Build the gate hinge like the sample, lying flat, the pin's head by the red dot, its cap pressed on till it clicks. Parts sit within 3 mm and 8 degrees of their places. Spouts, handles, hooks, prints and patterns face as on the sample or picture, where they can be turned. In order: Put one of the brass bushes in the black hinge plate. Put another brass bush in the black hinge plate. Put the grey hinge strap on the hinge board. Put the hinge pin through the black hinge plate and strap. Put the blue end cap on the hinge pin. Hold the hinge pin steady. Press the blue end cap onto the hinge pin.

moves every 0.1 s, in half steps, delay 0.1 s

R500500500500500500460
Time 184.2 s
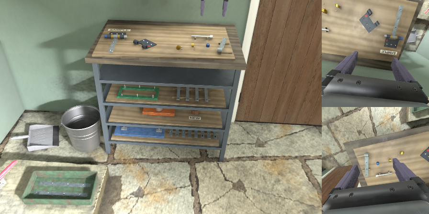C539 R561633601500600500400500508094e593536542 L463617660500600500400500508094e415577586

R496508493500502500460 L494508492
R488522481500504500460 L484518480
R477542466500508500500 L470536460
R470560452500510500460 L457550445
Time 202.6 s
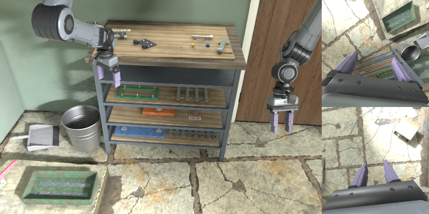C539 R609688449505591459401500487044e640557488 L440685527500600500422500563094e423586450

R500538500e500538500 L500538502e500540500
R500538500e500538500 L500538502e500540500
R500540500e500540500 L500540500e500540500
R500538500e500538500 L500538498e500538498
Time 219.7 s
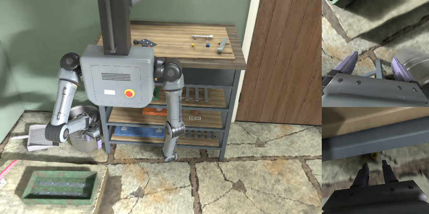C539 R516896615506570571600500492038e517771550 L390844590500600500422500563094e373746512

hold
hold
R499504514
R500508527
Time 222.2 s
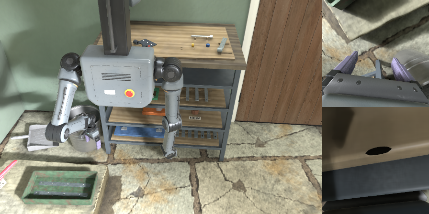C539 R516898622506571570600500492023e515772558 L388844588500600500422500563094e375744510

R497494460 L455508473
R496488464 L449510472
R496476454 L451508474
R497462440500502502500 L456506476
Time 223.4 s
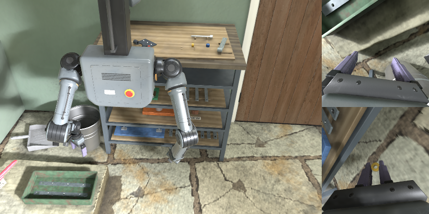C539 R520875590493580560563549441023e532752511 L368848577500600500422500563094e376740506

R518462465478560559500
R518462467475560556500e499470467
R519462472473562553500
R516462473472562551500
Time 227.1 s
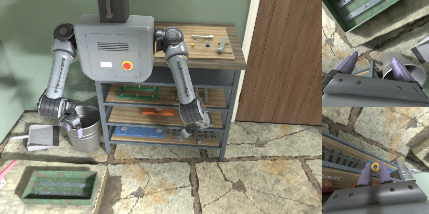C539 R530811572468588535427500432023e532697497 L368806577500600500422500563094e377698505

R500458500e500460500 L500458500e500460500
R500458500e500460500 L500458500e500460500
R500460500e500462502 L500462500e500460500
R500462500e501462502 L500462500e500460502
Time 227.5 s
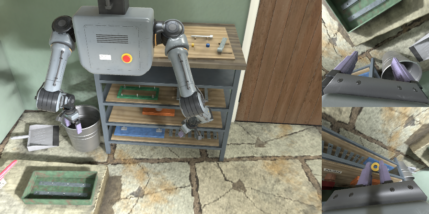C539 R530802572468588535427500432023e532688497 L368797577500600500422500563094e377689505

R500458500e502460500 L500458500e500458500
R500458500e500460500 L500458500e500460500
R500462500e500462502 L500462500e500462500
R500462500e501462502 L500464500e500462502
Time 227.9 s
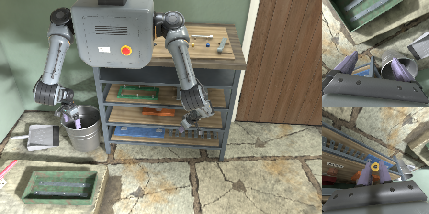C539 R530793572468588535427500432023e532679497 L368788577500600500422500563094e377680505

R500460500e502460500 L500460500e500460500
R500460500e500462500 L500460500e500460500
R500460500e500462500 L500460500e500460500
R500462500e500462502 L500462500e500460500
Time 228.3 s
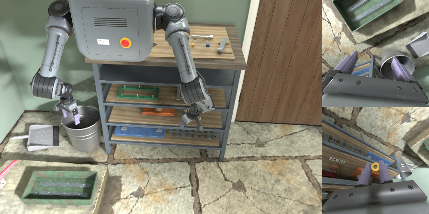C539 R530785572468588535427500432023e532671497 L368779577500600500422500563094e377671505

R500458500e500460500 L500458500e500458500
R500458500e500460500 L502458500e500460500
R500460498e500460500 L500460500e500460500
R500462500e501462502 L500462500e500460502
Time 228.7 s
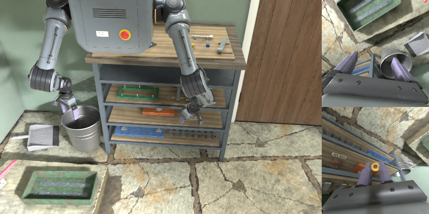C539 R530775572468588535427500432023e532662497 L368770577500600500422500563094e377662505

R500458500e502460500 L500458500e500458500
R500458500e500460500 L500458500e500460500
R500462500e500462502 L500462500e500462500
R500460500e500462502 L500462500e500460500
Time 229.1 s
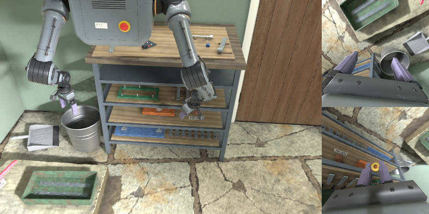C539 R530766572468588535427500432023e532653497 L368761577500600500422500563094e377653505

R500460500e502460500 L500460500e500460500
R500462500e502462500 L500462500e500460500
R500466500e499464504 L500466500e498462501
R500470500e499468506 L500472500e497464503
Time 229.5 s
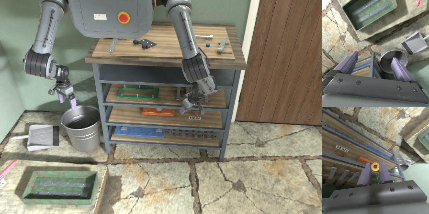C539 R530758572468588535427500432023e532644498 L368753577500600500422500563094e377645505

R500476500e501474504 L500478500e499472504
R500484500e501484502 L500484500e500482502
R500490500e500492500 L500488500
hold
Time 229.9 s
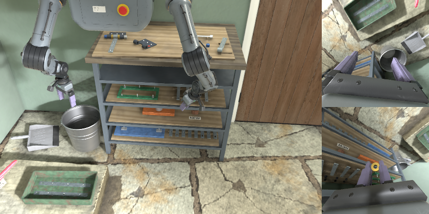C539 R530754572468588535427500432023e532640498 L368748577500600500422500563094e377640506

hold
hold
R500496500 L500496500
R500490500e500490500 L500490500e500490500
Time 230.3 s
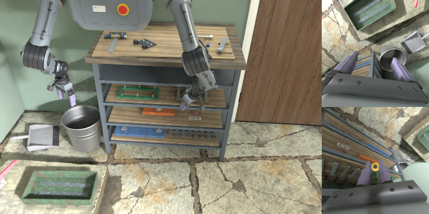C539 R530753572468588535427500432023e532640498 L368748577500600500422500563094e377640506

R500482498e500482502 L500484500e500482502
R500476500e501474502 L500476500e500474502
R500468500e502470500 L500468500e500468500
R500460500e500462500 L500460500e500462500
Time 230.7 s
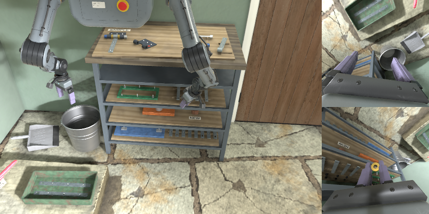C539 R530748572468588535427500432023e532634498 L368742577500600500422500563094e377634506

R500454500e500458498 L500456500e500458498
R500448500e501454496 L500450500e503456497
R500452500e501456496 L500452500e502458499
R500458500e500460500 L500458500e500460500
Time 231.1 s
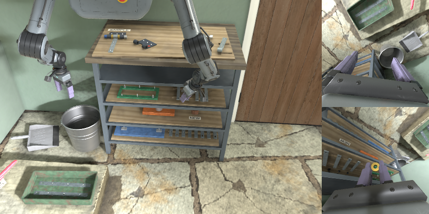C539 R530737572468588535427500432023e532624497 L368732577500600500422500563094e377625505

R500462500e500462502 L500462500e500460500
R500460500e500462502 L500460500e500460500
R500460500e502460500 L500460500e500460500
R500458500e502460500 L500458500e500460500
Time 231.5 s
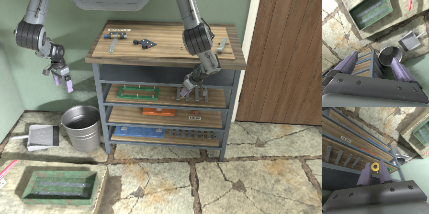C539 R529728572468588535427500432023e532615497 L368723577500600500422500563094e377616505

R500460500e500462500 L500460500e500460500
R500462500e500464502 L500462500e500462500
R500462500e501464502 L500464500e500462500
R502462500e501462502 L502464500e500462502
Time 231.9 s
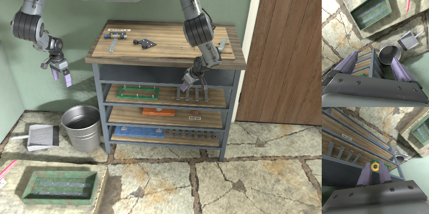C539 R529719572468588535427500432023e532606497 L368714577500600500422500563094e377607505

R500460500e500460500 L502460500e500460500
R500460500e500460500 L500458500e500460500
R500462500e500462502 L498460500e500460500
R500458500e500460500 L500460500e500460500
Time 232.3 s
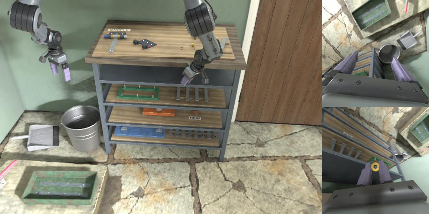C539 R530711572468588535427500432023e532598497 L368705577500600500422500563094e377598505

R500458500e500460500 L500460500e500460500
R500460500e500460500 L500458500e500460500
R500462500e501462502 L500460500e500460500
R500460500e502460500 L500460500e500460500
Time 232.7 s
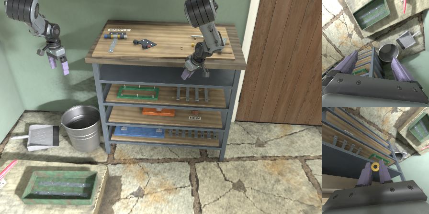C539 R530701572468588535427500432023e532589497 L368696577500600500422500563094e377589505

R500458500e500460500 L500460500e500460500
R500458500e500460500 L500460500e500460500
R500460500e500462502 L500460500e500460500
R500462500e500462502 L500462500e500460500
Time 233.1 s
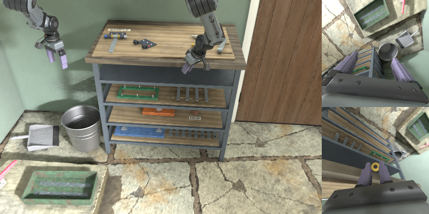C539 R530692572468588535427500432023e532579497 L368687577500600500422500563094e377580505

R500462500e501462502 L500462500e500460500
R500458500e502460500 L500460500e500460500
R500458500e500460500 L500458500e500460500
R500460500e500462500 L500460500e500460500
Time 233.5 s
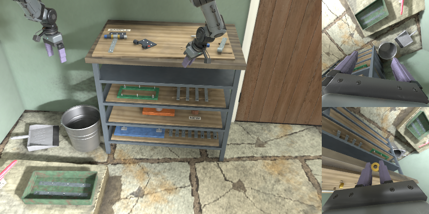C539 R530683572468588535427500432023e532571497 L368678577500600500422500563094e377571505

R500462500e500462502 L500462500e500460500
R500466500e501464504 L500466500e498462501
R500472500e501468506 L500472500e497464503
R500480500e499478504 L500480500e497474503
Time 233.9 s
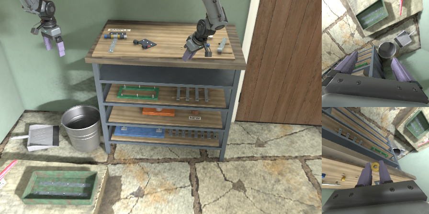C539 R530676572468588535427500432023e532562498 L368671577500600500422500563094e377563506

R500488500e500488502 L500488500e500486502
hold
hold
hold
B503505495
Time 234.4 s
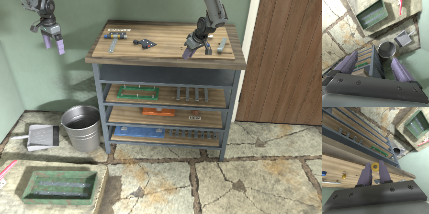C539 R530675572468588535427500432023e532561498 L368669577500600500422500563094e377561506

B510516485
B518530473
B524540463
B527544459
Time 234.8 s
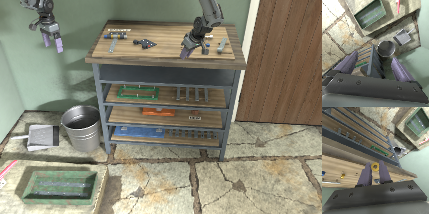C539 R522674573470588537423500436023e516561500 L361669587500600500426500567094e362561519

B526543460
B522536466
B515525477
B506510490
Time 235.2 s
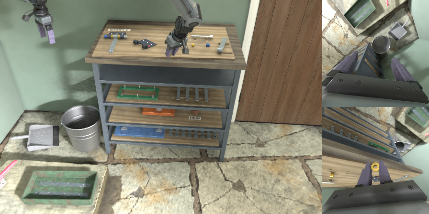C539 R506675578474588540416500445023e495561505 L348669610500600500434500575094e344561540

hold
L505502495
hold
hold
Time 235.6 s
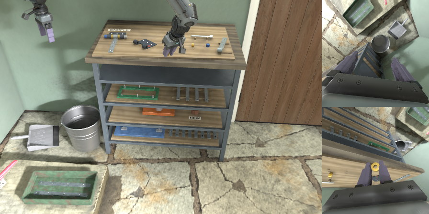C539 R506674578475588540416500446023e495561505 L348669611500600500435500576094e344561540

hold
hold
hold
R497500520501498502500
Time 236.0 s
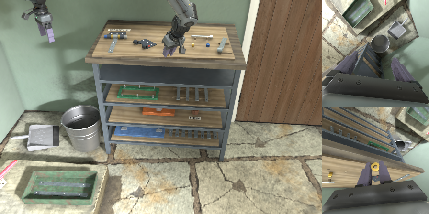C539 R506674578475588540416500446023e495561505 L348669611500600500435500576094e344561540

R494502544503494503500
R489504573507490506500
R485504593510488509500
R484502605510486509500
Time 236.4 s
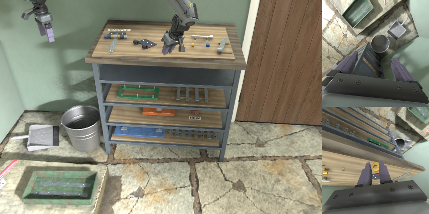C539 R504675590469585542419500442023e499568512 L348669611500600500435500576094e344561540

R483502607510486509500
R486504595510488509500
R488506577508492508500e515538559
R491510555507494506500
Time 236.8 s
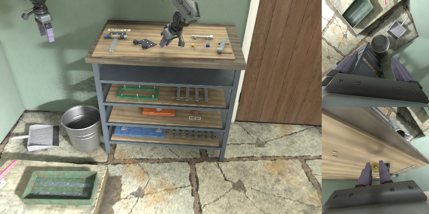C539 R501676612460580545425500434023e505578526 L348669611500600500435500576094e344561540

R493516537505496503500
R497524520
R498528510500498500500
R499530504
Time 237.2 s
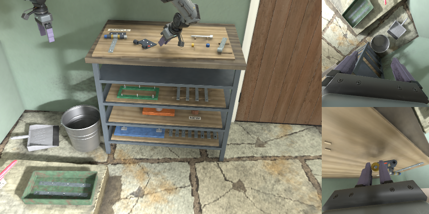C539 R500681619457577546427500432023e506582533 L348669611500600500435500576094e344561540

R501526502500500500510
R500516498500500500505
hold
hold
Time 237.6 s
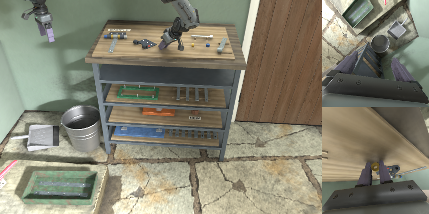C539 R499685619456577546427500432028e507583536 L348669611500600500435500576094e344561540

hold
hold
hold
hold
